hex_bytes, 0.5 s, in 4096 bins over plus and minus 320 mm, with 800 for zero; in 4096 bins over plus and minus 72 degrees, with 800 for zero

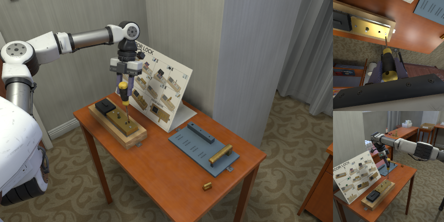R -182 608 826, -15 92 -37, 94 1 -35, 33. Base. Camera 865, -2 65 76, 100 4 0

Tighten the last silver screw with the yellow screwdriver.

83280484E800800800FFF800800800
